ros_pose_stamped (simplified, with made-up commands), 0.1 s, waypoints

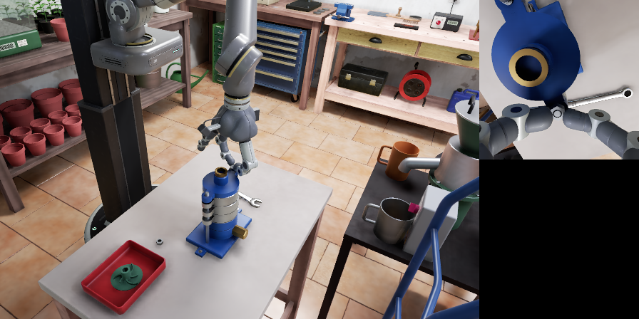R 595 -295 183, 0 0 -100, -87 50 0, 10, tips 0 -19 158, 30 116 164, 0 14 160, -30 117 164. Camera 889 -948 713, -32 75 -58, 90 42 5
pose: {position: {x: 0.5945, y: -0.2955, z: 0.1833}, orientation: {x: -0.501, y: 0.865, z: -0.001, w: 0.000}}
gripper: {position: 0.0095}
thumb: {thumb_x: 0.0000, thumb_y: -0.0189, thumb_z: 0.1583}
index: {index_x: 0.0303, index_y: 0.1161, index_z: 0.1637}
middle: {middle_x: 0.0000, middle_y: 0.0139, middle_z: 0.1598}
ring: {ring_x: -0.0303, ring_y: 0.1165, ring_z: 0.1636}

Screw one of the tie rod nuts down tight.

pose: {position: {x: 0.5946, y: -0.2955, z: 0.1821}, orientation: {x: -0.298, y: 0.954, z: -0.001, w: 0.000}}
gripper: {position: 0.0000}
thumb: {thumb_x: 0.0000, thumb_y: -0.0129, thumb_z: 0.1551}
index: {index_x: 0.0303, index_y: 0.1127, index_z: 0.1662}
middle: {middle_x: 0.0000, middle_y: 0.0076, middle_z: 0.1571}
ring: {ring_x: -0.0303, ring_y: 0.1141, ring_z: 0.1652}
